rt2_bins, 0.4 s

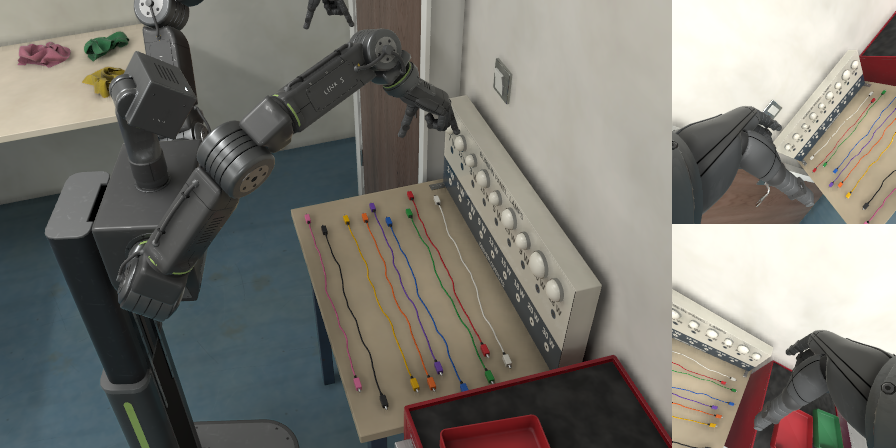R 576 8 657, 0 0 -100, 100 0 0, 60, tips 13 -11 103, 13 88 104, 5 37 62, -8 33 56, -18 32 51. L 392 417 671, 0 0 -100, -100 0 0, 61, tips 13 11 103, 13 -89 104, 5 -37 62, -8 -33 56, -18 -32 50. Base. Camera 453 -1103 1440, -4 74 -67, 100 0 -6

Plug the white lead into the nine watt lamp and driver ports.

0 128 128 128 128 128 128 65 128 128 128 128 128 128 128 128 128 128 128 128 128 128 128 134 130 116 130 127 119 63 128 128 128 128 128 128 128 128 128 128 128 128 128 128 128 128 128 128
